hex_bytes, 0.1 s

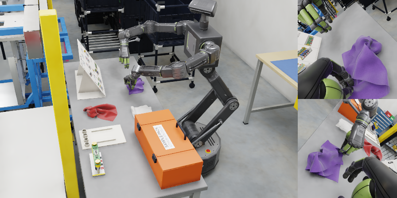R -128 1145 2172, 0 100 -4, 8 -4 -100, 37, tips 15 21 124, 24 73 125, 7 72 125, -10 40 66, -22 39 59. L -78 1226 1986, 0 100 0, 45 1 -89, 0, tips 16 -44 123, 23 -56 125, 7 -55 124, -10 -43 56, -22 -42 51. Base. Camera 1257, 2 55 83, 100 -3 0

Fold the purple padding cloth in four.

8008008008008008009CE8008008008008008008008008008008008008008008007C485E7F47FD8067FDFFF800800800800800800800800800800800800800800800800800800
